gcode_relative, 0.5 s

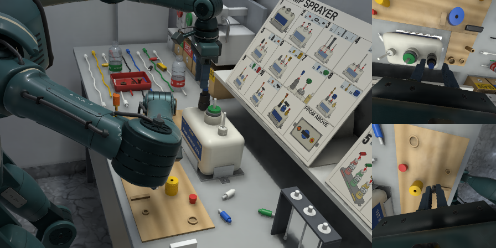R 368 -181 60, 0 0 -100, -93 -38 0, 12. L 565 49 207, 1 1 -100, 11 99 1, 41. Base. Camera 120 -933 689, 33 80 -50, 94 -35 7

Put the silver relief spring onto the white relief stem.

T1 G91 G1 X77.8 Y27.1 Z93.7 A0.0 B0.0 C0.0 S8.7
T2 G91 G1 X-81.6 Y44.6 Z-71.0 A0.2 B-0.1 C11.5 S69.7
